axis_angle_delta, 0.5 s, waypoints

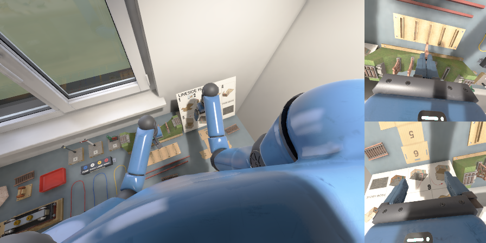R 460 -309 193, 0 0 -100, 0 100 0, 94. L 425 14 147, 0 -1 -100, 0 100 -1, 5. Base. Camera 91 -24 919, 45 -18 -87, -36 -93 0

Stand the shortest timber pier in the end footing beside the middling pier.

right position: 0.0 0.0 0.0
left position: 7.8 8.7 1.9; rotation: 1.00 -0.10 0.02 0.3; gripper: 0.0
base: 0.0 0.0 0.0
